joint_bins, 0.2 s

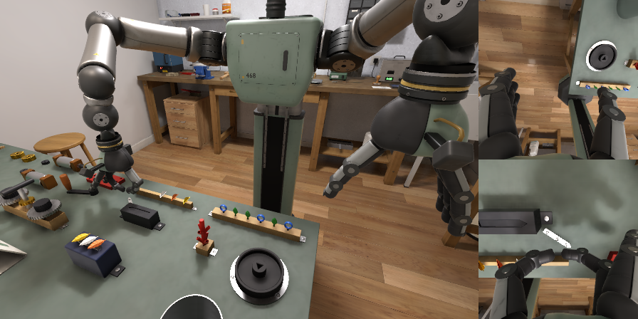R joints 109 44 -127 97 -64 10 -133, 546 -303 50, 0 1 -100, 7 -100 -1, 9, tips 0 -15 129, 23 101 131, 0 12 130, -23 99 133. L joints 129 33 -134 81 -76 34 -140, 602 315 243, 0 0 -100, 0 -100 0, 126, tips 0 76 145, 23 -74 147, 0 -74 147, -23 -74 147. Torso joints 691. Base. Camera 912 215 454, -81 -33 -49, -37 93 -2

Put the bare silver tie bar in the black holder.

124 127 127 126 131 126 127 19 128 128 128 128 130 126 128 128 128 128 127 129 128 128 128 128 128 128 128 255 128 128 128 128 128 128 128 128 128 128 128 128 128 128 128 128
